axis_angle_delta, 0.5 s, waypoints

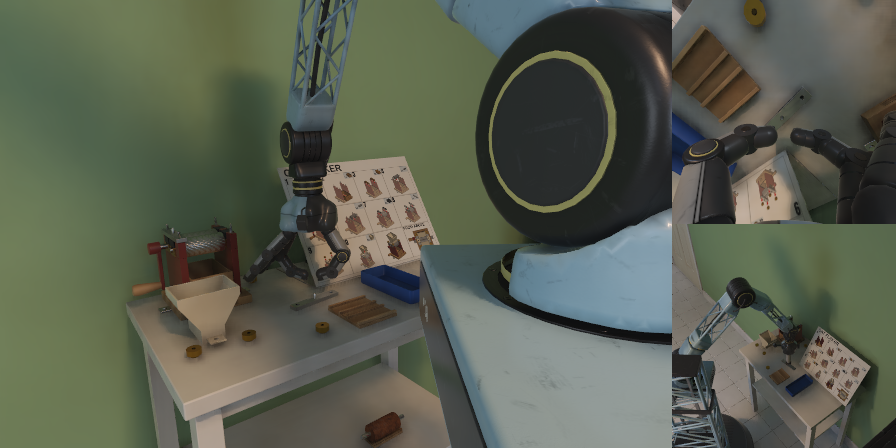R 350 -552 852, 0 0 -100, 100 -5 0, 15, tips 0 -20 158, 30 125 157, 0 18 160, -30 122 160. Base. Camera 216 295 1155, 9 -97 -22, -100 -9 -4

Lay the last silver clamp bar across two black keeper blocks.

position: -0.2 0.1 -3.2; rotation: 0.85 0.52 0.07 0.1; gripper: 1.4; thumb: 0.0 0.1 0.0; index: 0.0 0.0 0.0; middle: 0.0 0.0 0.0; ring: 0.0 0.4 -0.3
